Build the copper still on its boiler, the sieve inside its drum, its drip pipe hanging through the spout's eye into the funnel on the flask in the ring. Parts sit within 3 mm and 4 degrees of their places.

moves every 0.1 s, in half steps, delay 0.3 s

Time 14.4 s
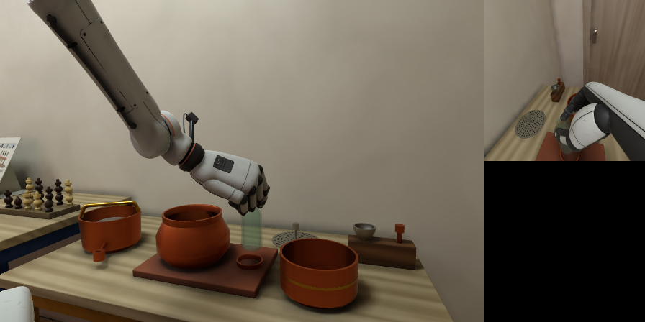C507 R504549428523575561593500464008t521547677i522588678m510564588r486561579l469559572e423432331

hold
hold
hold
hold
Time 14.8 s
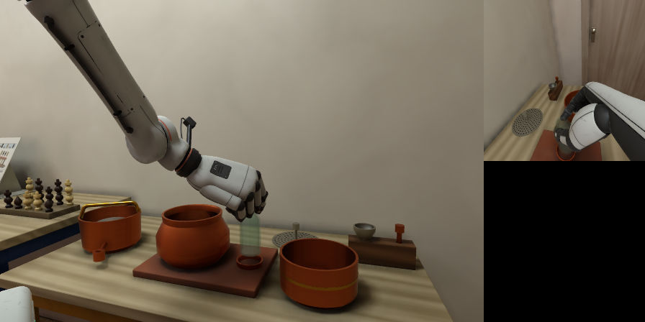C507 R504551428523576561593500464008t521547677i522588678m510564588r486561579l469559572e424432332

R499500498
hold
hold
hold
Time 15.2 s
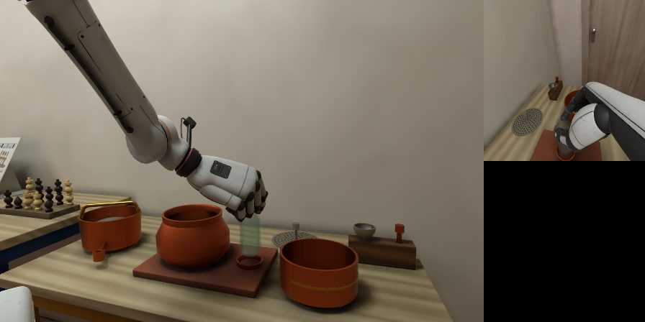C507 R503551428523576561593500464008t521547677i522588678m510564588r486561579l469559572e424432332

R499506498502502499500
R498514501
R497518503502500499500
R497516500
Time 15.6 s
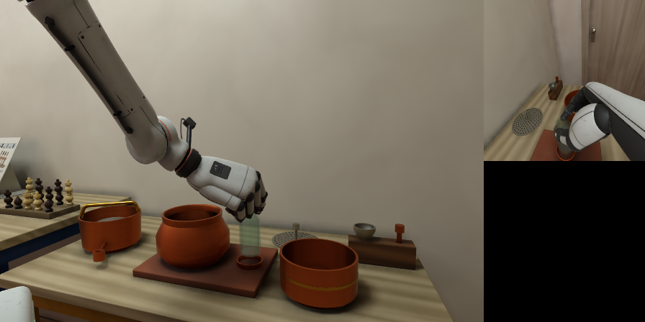C507 R503551428523576561593500464008t521547677i522588678m510564588r486561579l469559572e424432332

R497516497
R500516497t503515496
R502516499
R500514497
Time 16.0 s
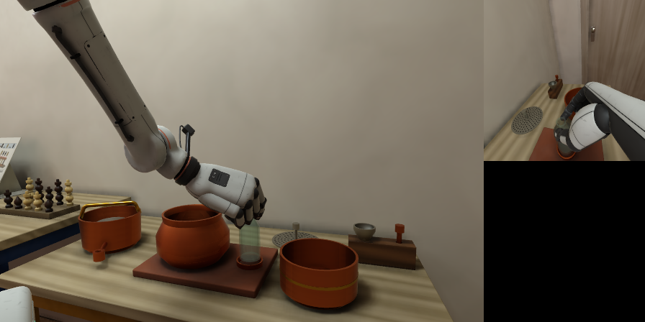C507 R503556428524575561593500463008t521547677i522588678m510564588r486561579l469559572e425434336

R500508497
hold
hold
Rt500511497i501489497
